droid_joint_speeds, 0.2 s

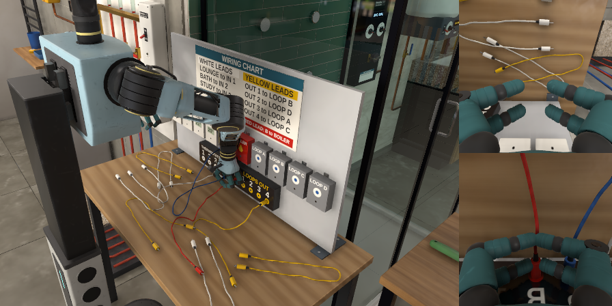R joints 67 5 -120 56 86 -51 -32, 473 -50 63, 1 0 -100, -1 100 0, 0, tips 19 -5 109, 19 6 108, -19 11 108, -19 -11 107. L joints 30 81 -60 121 66 -68 -48, 353 338 203, 3 0 -100, 0 100 0, 24, tips 19 20 109, 19 -20 109, -19 -20 109, -19 20 109. Torso joints 924. Base. Camera -283 -987 884, 55 68 -49, 78 -63 1

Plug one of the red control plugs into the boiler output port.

[0.00, 0.00, 0.00, 0.01, 0.00, 0.00, 0.00, 1.00, 0.000, -0.061, 0.036, 0.000, 0.067, 0.053, 0.000, 0.055, 0.041, 0.000, -0.058, 0.047, 0.00, 0.00, 0.00, 0.01, 0.00, 0.00, 0.00, 0.78, 0.000, 0.000, 0.000, 0.000, 0.000, 0.000, 0.000, 0.000, 0.000, 0.000, 0.000, 0.000, 0.000, 0.000, 0.000, 0.00]
